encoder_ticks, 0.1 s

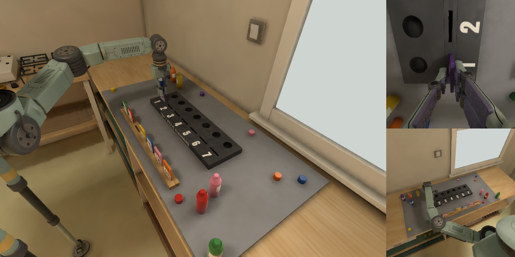R joints -57 102 92 68 78 93 80, 805 246 89, 0 0 -100, -100 0 0, 12. Torso joints 618. Base. Camera 431 -614 606, 43 64 -64, 84 -54 2
1394,3206,3090,2821,2940,3105,2954,12,618,0,0,2048

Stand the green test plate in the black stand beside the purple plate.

1396,3213,3086,2816,2935,3112,2956,12,618,0,0,2048
